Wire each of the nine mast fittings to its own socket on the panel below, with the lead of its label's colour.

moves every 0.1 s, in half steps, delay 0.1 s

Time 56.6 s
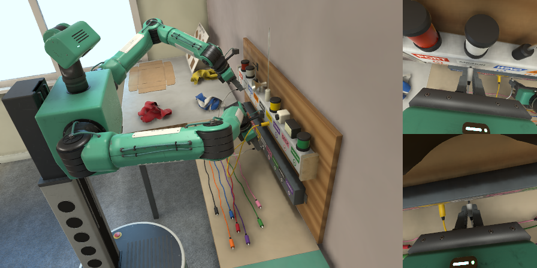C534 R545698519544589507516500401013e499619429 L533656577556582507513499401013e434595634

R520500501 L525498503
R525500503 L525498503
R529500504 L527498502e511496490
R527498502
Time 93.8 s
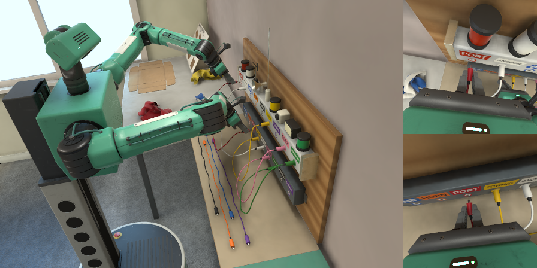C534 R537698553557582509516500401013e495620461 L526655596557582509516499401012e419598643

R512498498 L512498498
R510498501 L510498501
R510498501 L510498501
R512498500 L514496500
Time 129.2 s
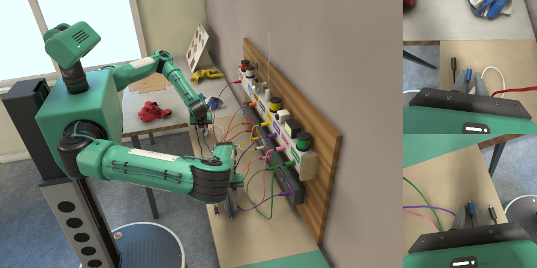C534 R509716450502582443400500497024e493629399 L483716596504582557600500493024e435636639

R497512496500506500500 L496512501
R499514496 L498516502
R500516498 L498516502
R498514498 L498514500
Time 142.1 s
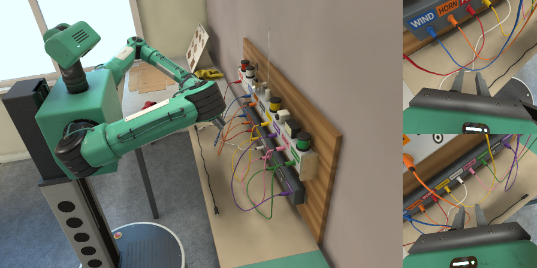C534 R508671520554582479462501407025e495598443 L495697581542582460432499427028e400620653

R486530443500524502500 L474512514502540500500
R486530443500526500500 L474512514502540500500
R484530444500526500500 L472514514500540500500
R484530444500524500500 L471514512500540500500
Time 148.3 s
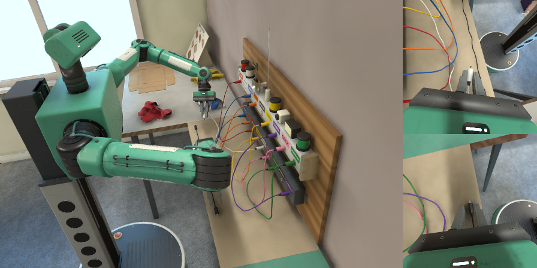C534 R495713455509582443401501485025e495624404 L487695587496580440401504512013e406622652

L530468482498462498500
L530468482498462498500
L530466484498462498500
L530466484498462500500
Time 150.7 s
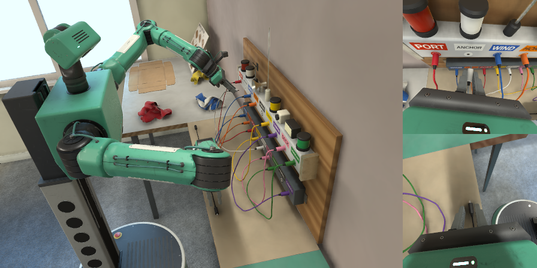C534 R495713455509582443401501485025e495625404 L526656575566575502504500400013e427596639

L508496501500488500500
L502498502
hold
hold
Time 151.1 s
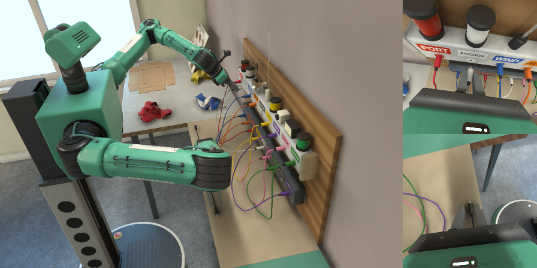C534 R495713455509582443401501485025e495625404 L529656576565575508512500401013e429595638

hold
hold
L502500498498496502500
L508500499499492504500
L512498500
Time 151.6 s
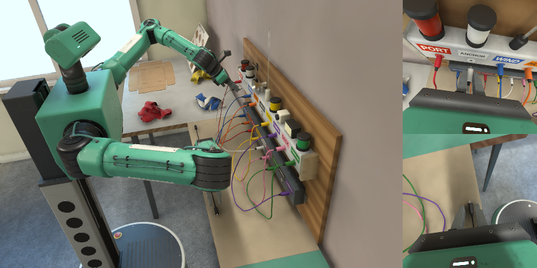C534 R495713455509582443401501485025e495625404 L529656576564576509514499401013e431595637

L510498501500498500500
L508498501
L510496501
L512496500
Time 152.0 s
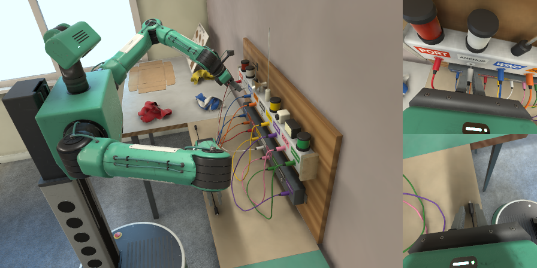C534 R495713455509582443401501485025e495625404 L532656576563577510516499401013e432595636

L514498500e513496490
L516498502e511498492
L518498501e511500492
L516498500
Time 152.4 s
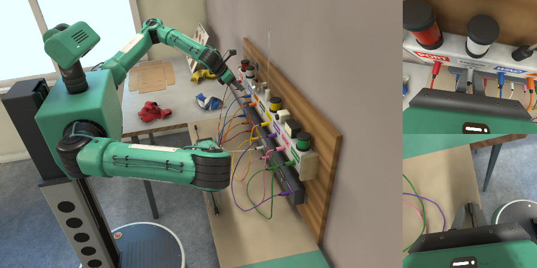C534 R495713455509582443401501485025e495625404 L534656577563577510516499401013e434595634

L512496500
hold
hold
L508496499
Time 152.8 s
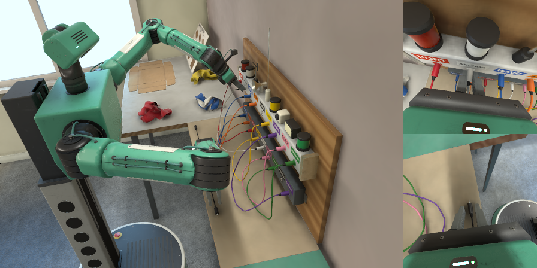C534 R495713455509582443401501485025e495625404 L535656577562578510516499401013e434594634

L506496499
L504496497
L502498498500500498511
hold
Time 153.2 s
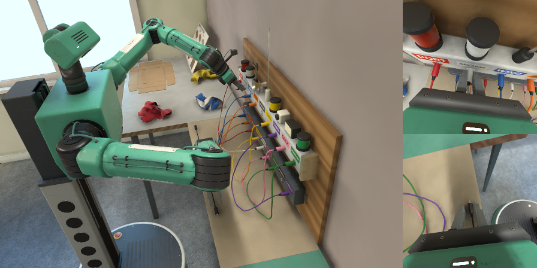C534 R495713455509582443401501485025e495625404 L535656577563577510516499401019e434594634

hold
hold
L494494497
L490490497
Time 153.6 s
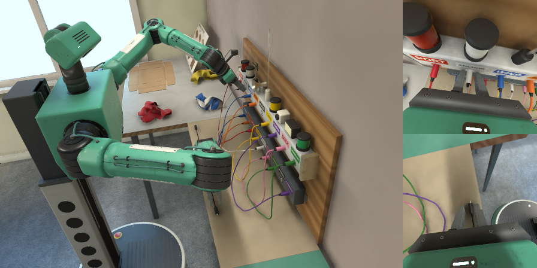C534 R495713455509582443401501485025e495625404 L535656576563577510516499401024e434594634

L483484496
L469474496500492500500
L455468494498480500500
L436480493498470500500e495480495
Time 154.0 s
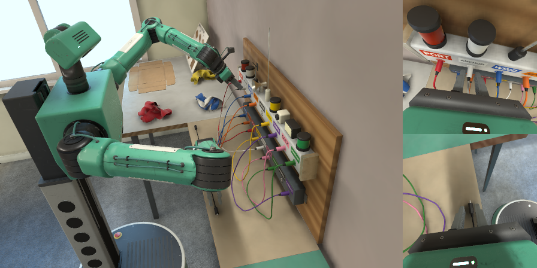C534 R495713455509582443401501485025e495625404 L529651576562577513523498403024e431592635

L424502494498464500500e497482494
L423526501498462502500
L426542508498462502500
L434552517498462502500
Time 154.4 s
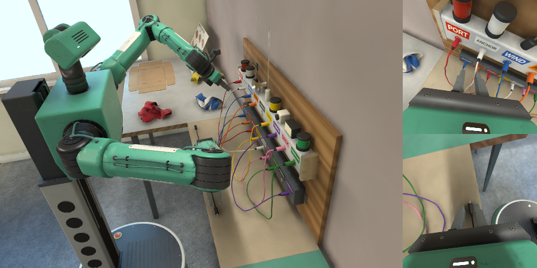C534 R495713455509582443401501485025e495625404 L513656576556578529549497413024e431591635

L439556523498460502500e514514496
L443560524498460502500e516518498
L445560524498462502500e518522496
L447562528498462502500
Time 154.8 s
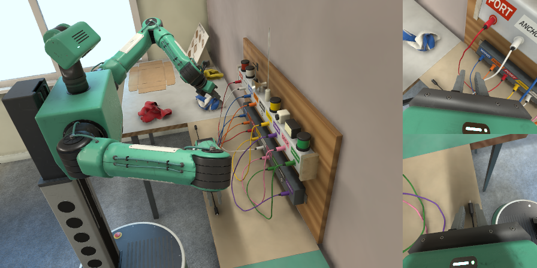C534 R495713455509582443401501485025e495625404 L501669582544579542572497431024e433595635

L448564530498462502500
L450564531498460502500
L452562533498460502500e510532503
L454562533498462502500e508532503
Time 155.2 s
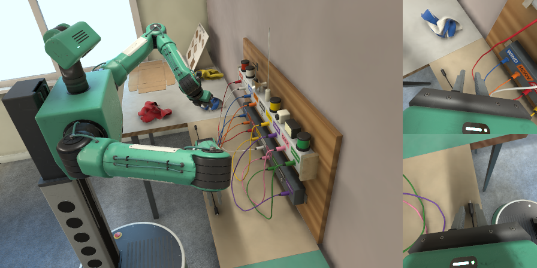C534 R495713455509582443401501485025e495625404 L490683589528580552589498455024e435602636

L456564532498462502500e506536503
L456566532498462502500
L456564532498462502500e496556513
L456564532498462500500e488562518
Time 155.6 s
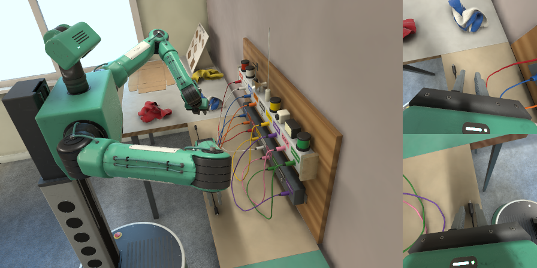C534 R495713455509582443401501485025e495624404 L481698596511581557598499482024e434612639

L458564530498462500500e488558514
L461558524498464502500e495540507
L468546517498466502500
L481530507500478500500
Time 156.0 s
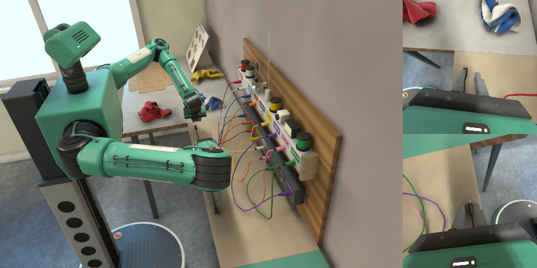C534 R495713455509582443401501485025e495624404 L473710602494582557599500510024e432621641

L490520499500490500500
L496508499
hold
L498498498500500500500
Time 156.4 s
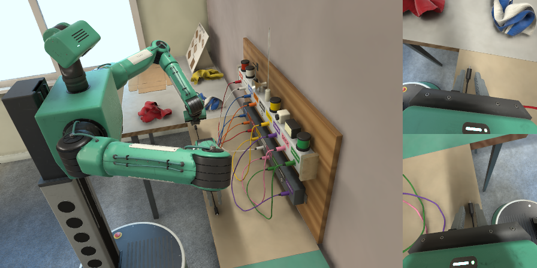C534 R495713455509582443401501485025e495624404 L472714602492582557599500515024e433623641

hold
R498502498 L500500498
R499516494500502500500 L498514502
R499530492 L497528505500502500500e500522500
R499528494 L497528505e494532503
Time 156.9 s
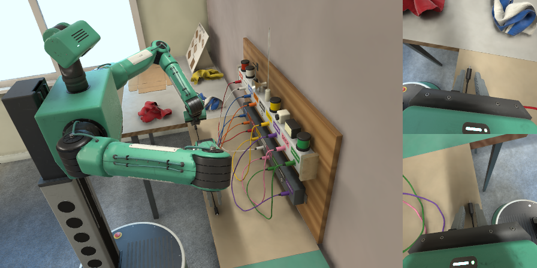C534 R495715454508582443401500486025e495627404 L472716603491582556599500515024e433625641

R497520496502500500500 L498520502e494530503
R498514498 L498514500e500516500
R497512496 L498510500e502506500
hold
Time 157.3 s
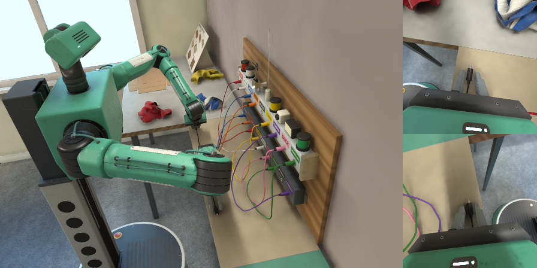C534 R495720454508582444401501486025e495629404 L471721603492582556599500514024e432630641

L498500498
R498500498500500500476 L498500498500500500476
L498498498
hold
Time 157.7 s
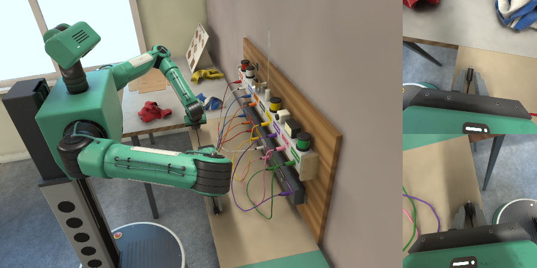C534 R495721454508582444401501486013e495629404 L471721604492582556599500514013e432630641

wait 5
R498498500
hold
R500500500
hold
hold
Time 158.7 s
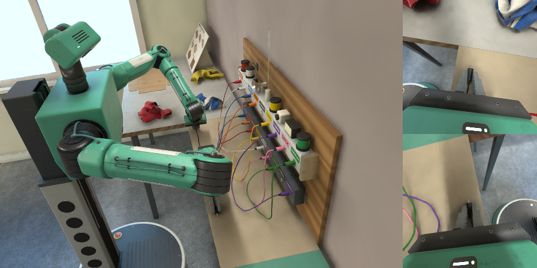C534 R495721454508582444401500486013e495629405 L471721603492582556599500514012e432630641

R498494500 L500488498
R498488500500498500500 L501476494500502500500
R498478500500490500500 L505462479500506500500
R502468502500482500500 L509452462500510500500
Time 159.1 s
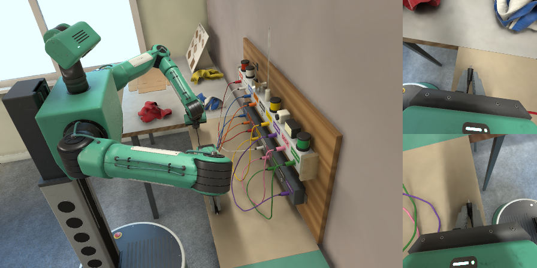C534 R495719454509582444401500485013e495628404 L472718603492582556599500513012e432628641

R509460507500472500500 L516446443500520500500e537476477
R514456510500466500500 L524446428500528500500
R519456507500462500500 L527446421500532500500
R525458505500462498500 L525448422500534500500
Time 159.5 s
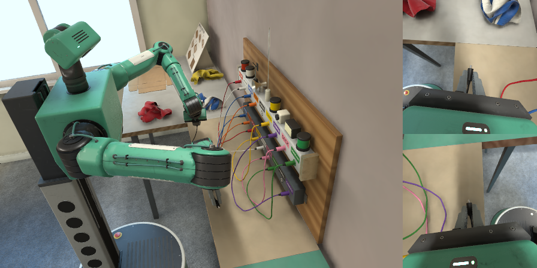C534 R497710456521582447407500463013e495620404 L476707590502582557600500496012e441623635

R529462504500462498500 L525446422500534500500e549472459
R533466505500462500500 L525446422500532500500e548466457
R539470505500462500500 L527444421500532498500e546466453
R541474504500462500500 L528446423500534500500e540468456
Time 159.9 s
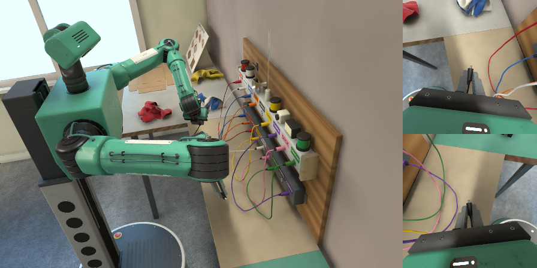C534 R505703458536582455421501438013e493612401 L482695573516582554596500471012e451616626

R543478504500462500500 L530444425500534500500e536466457
R545484506500462498500 L530444427500534500500e532466457
R546488508500462498500 L532442427500534500500e528464458
R546490508500462500500 L536442428500532498500
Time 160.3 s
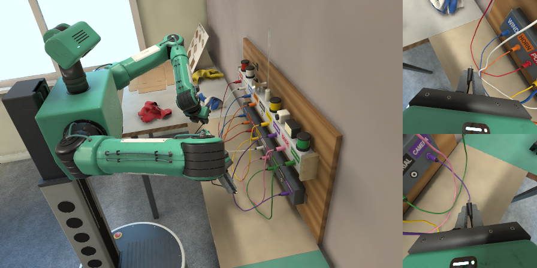C534 R515699459548582467442500418013e491607396 L489683557529582548585500448012e458608616

R546492508500462500500 L538444428500532498500
R548494509500460500500e489486477 L543444429500534500500
R546498510500460500500e488498473 L547446433500534500500
R546498510500462500500e487520463 L551448434500534500500
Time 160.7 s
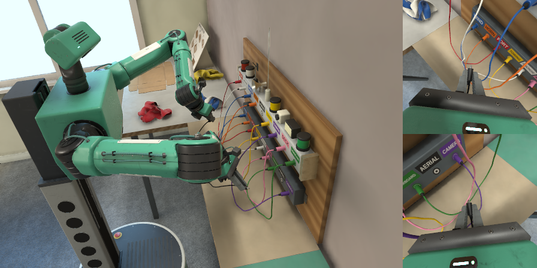C534 R525698460555582482469500405013e488605390 L498671541541582539569500428012e463601607

R544498510502462500500e487522465 L556452436500534500500
R544498510502462498500e488508475 L560454439500534498500
R544498512500462498500e492504483 L567460444498534498500
R544498512500466500500e491516481 L572466450498534498500
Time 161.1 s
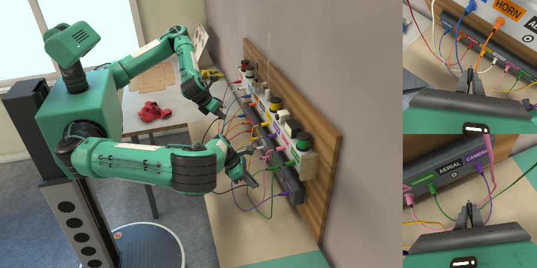C534 R535698463558581498497500400013e485608384 L511661527549582528549500413012e465597601

R542498512500478500500e499526490 L578470455500534498500
R542500508500488500500 L579478459500532500500
R537500507 L573486472500530500500
R529498508 L563494485500526498500
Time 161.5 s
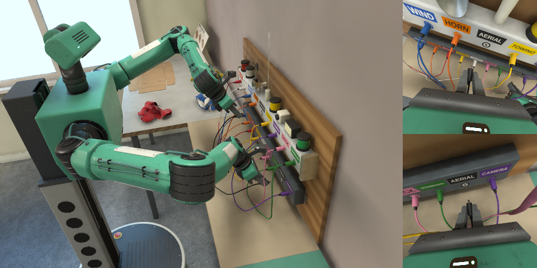C534 R545698464557582507512500401013e486611383 L529656517554583515526500403012e468598596

R519496505 L544496498500516498500e504508497
R511496505 L525498503
L508496503
hold
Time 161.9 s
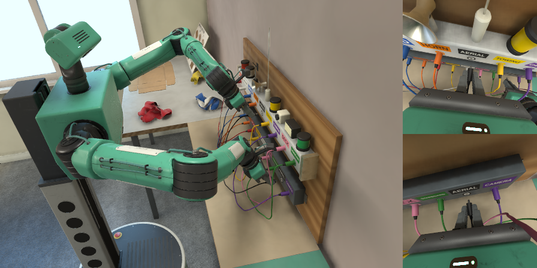C534 R550698465557582507512500401013e486611385 L538656516556582509516500401012e468598595

hold
R498498500
hold
hold
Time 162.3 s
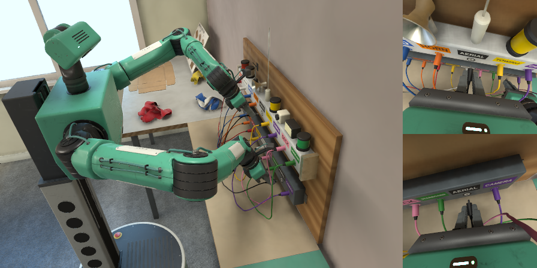C534 R550698465557582507512500401013e486611385 L538655516556582509516500401012e468598596

L496500503
R496496503 L497500505
hold
L496498503498502500500
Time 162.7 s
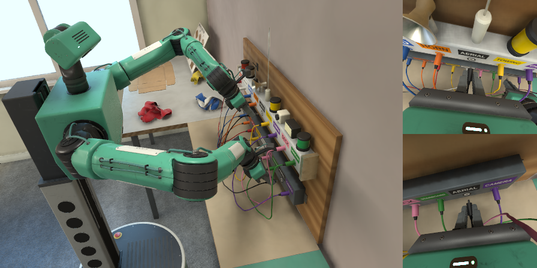C534 R549698465557582507512500401013e486611385 L538656516556582509517500401012e468599596

R498498500
L496498503500500500500
R502498502500498500500 L500498502500498500500
R506498503500492500500 L506498503500494500500
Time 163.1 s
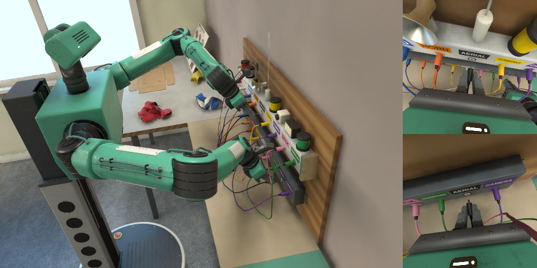C534 R549698465557582507512500401013e486611385 L537656517556582509516499401012e468599596

R510498503500490500500 L511498505500492500500
R512498502 L511498505
R510498503 L510498503
R509498505 L510498503
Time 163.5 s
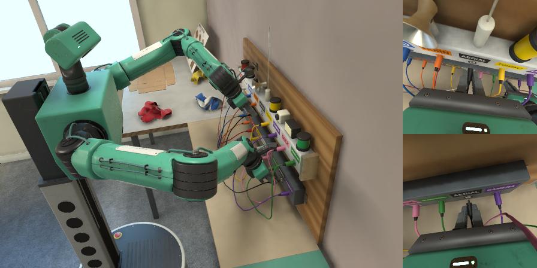C534 R552698466557582510517500401013e487611385 L540656517556582511520499402012e469599595

R511498505 L511498505
R515498504 L515498504
R521496503 L519498505
R525496505 L523496509
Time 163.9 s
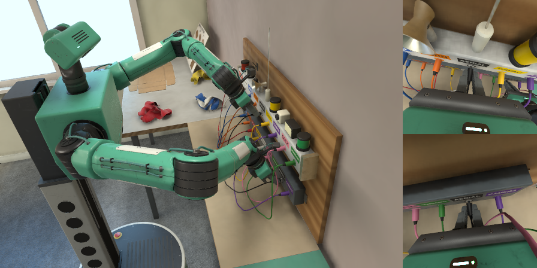C534 R554698466556582510517500401013e487611386 L542656517555583510519499402012e469600594

R527496506501500496500 L525496509
R523496505 L523496507
R525496505 L523496507
hold
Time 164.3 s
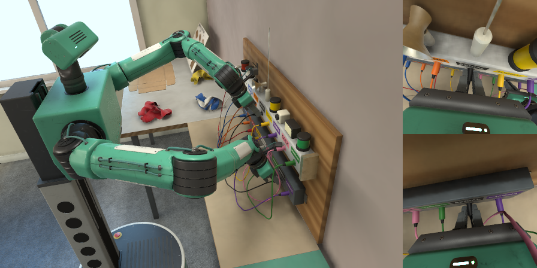C534 R555698466555583510517500401013e488612388 L544656517554584510519500402012e470601593

hold
R517498504 L515496506
R510496503 L507496505e496490503
R506496503 L505496503
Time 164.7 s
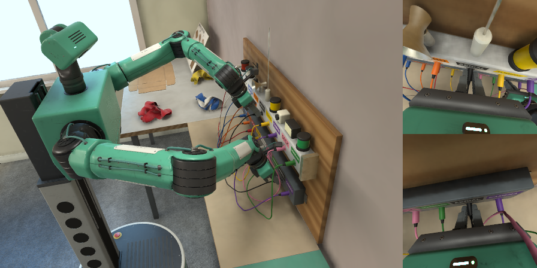C534 R555698466556582510517500401013e488612387 L544656517554584510519500402012e470600593

R504496501499500496511 L503496504501498494512
R505496503 L503496504
L501498504
hold
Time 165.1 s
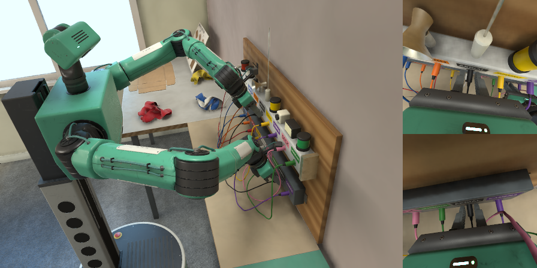C534 R556698467557582509517500401024e488611387 L545656518556582511520500402024e470600594

R494498501 L492494501
R490498497 L490490501
R483498494 L484484500
R470496490 L471474498
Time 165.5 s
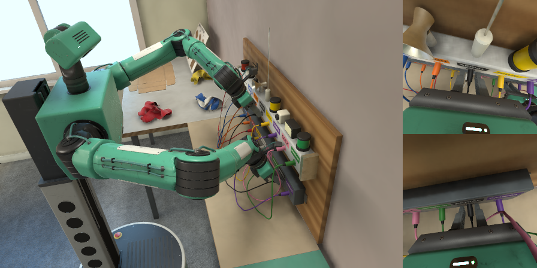C534 R555698466557581509517500401024e487611385 L543655518556582511520500402024e469599594

R460490485 L459466498
R451484481e482488470 L448460501
R445480479e479486469 L441458508
R447480483e479490469 L443464514
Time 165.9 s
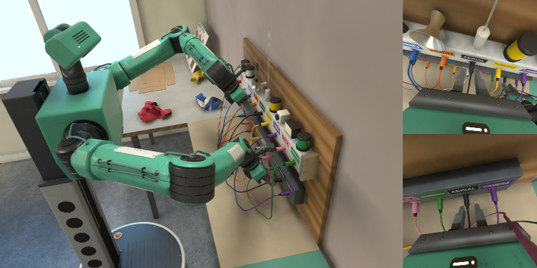C534 R546696462557581510517500401024e483609379 L534648517556582511520500402024e466594598

R454486488e485494478 L454474517
R473492496 L473486512
hold
L498500500
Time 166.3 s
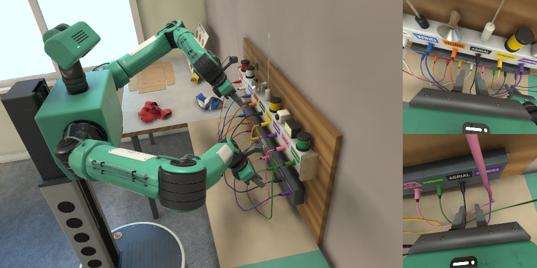C534 R539694460557581510517500401024e480608376 L526643520556582511520500402024e463591601

L498500500
R494498501
R482496499
R469494496
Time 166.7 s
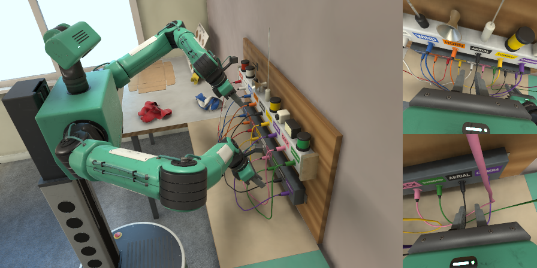C534 R538694460557582510517500401024e480609375 L526643520556582511520500402024e463591601

R449490493
R430486490
R424486488
R428486488e481496476
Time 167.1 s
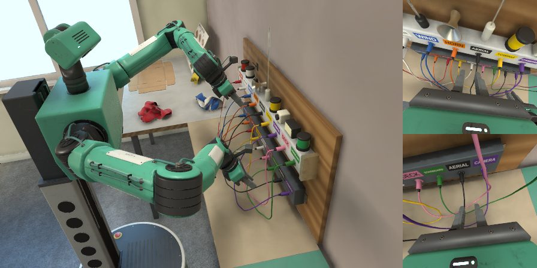C534 R526692458557581510517500401024e476609369 L526643520556582511520500402024e463591601

R444490492e488496486
R465494497e495498493
R482498501
R494498501
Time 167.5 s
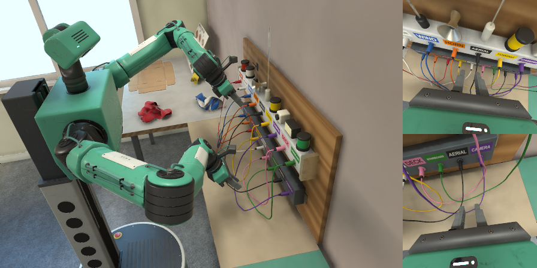C534 R516690457557581510517500401024e474608367 L526643520556582511520500402024e463591601

hold
hold
hold
hold
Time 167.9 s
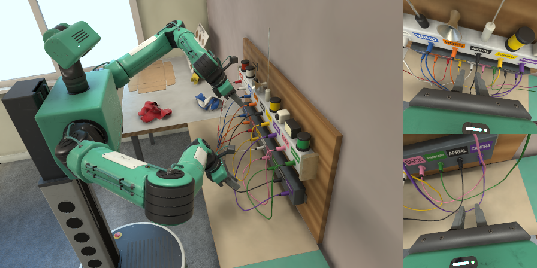C534 R516690457557582510517500401024e474608367 L526643520556582511520500402024e463591601

hold
hold
hold
hold
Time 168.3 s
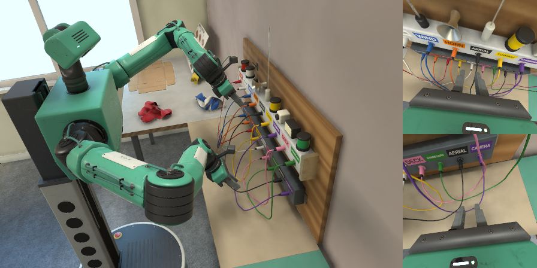C534 R516690456557582510517500401024e474608367 L527643520556582511520500402024e463591601

hold
hold
hold
hold
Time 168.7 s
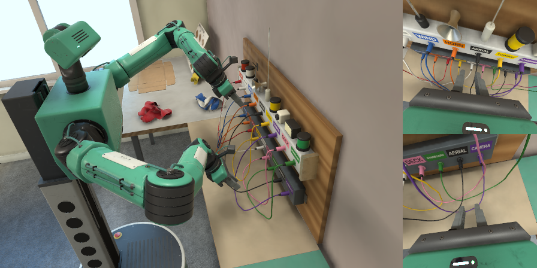C534 R516690457557582510517500401024e474608367 L526643520556582511520500402024e463591601

done
